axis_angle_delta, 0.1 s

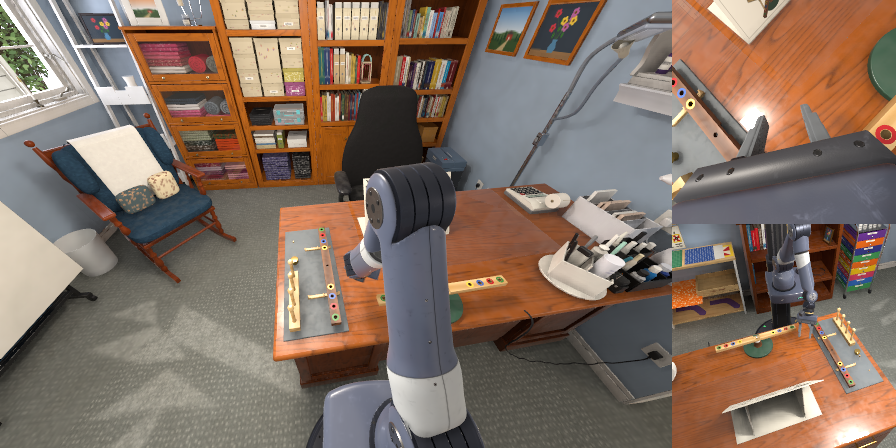R 519 35 872, 52 -23 -82, -40 -91 0, 49. Base. Camera 25 152 1544, 74 -1 -67, -2 -100 0

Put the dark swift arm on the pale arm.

position: 2.0 6.6 -1.5; rotation: 0.03 0.02 1.00 15.5
base: 0.0 0.0 0.0
